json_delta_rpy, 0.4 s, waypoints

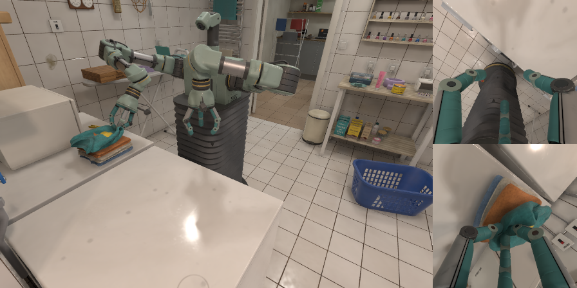R 561 -121 934, 64 -2 -77, 77 -2 64, 1, tips 0 -11 143, 5 4 142, -6 4 142. L 453 246 1000, 0 0 -100, 94 -34 0, 74, tips 0 45 146, 39 -22 147, -39 -23 146. Base. Camera 1040 688 1368, -72 -46 -51, -55 83 2

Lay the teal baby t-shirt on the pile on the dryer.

{"right": {"position": {"x": -2.3, "y": 0.5, "z": -4.5}, "rotation": {"roll": 0.0, "pitch": 0.1, "yaw": -0.2}, "grip": 0.11, "thumb": {"thumb_x": 0.0, "thumb_y": 20.8, "thumb_z": -13.0}, "index": {"index_x": -20.4, "index_y": -13.5, "index_z": -18.4}, "middle": {"middle_x": 23.3, "middle_y": -14.0, "middle_z": -19.3}}, "left": {"position": {"x": 0.3, "y": 0.9, "z": -0.3}, "thumb": {"thumb_x": 0.0, "thumb_y": 0.6, "thumb_z": 0.5}, "index": {"index_x": -0.3, "index_y": 0.4, "index_z": 0.1}, "middle": {"middle_x": 0.2, "middle_y": 0.2, "middle_z": 0.0}}, "base": {"forward": 0.2, "left": 0.4, "turn_left": 0.0}}
